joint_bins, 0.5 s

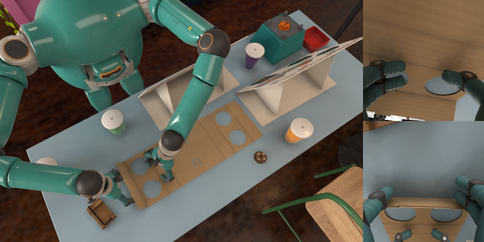R joints 91 59 -67 94 90 -76 -134, 540 -144 791, -1 21 -98, -99 -12 -2, 87, tips 0 -53 146, 12 52 146, -12 52 147. L joints 125 40 -117 88 -57 35 67, 534 -10 774, 2 -35 -94, 97 22 -6, 46, tips 0 32 130, 12 -30 131, -12 -31 131. Torso joints 394. Base. Camera 786 -31 1706, -38 20 -90, 48 88 -1

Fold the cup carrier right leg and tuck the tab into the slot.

135 115 119 122 116 118 133 179 128 127 127 128 128 128 128 128 128 103 149 143 135 133 110 100 91 128 127 127 128 128 128 128 128 128 128 128 128 128
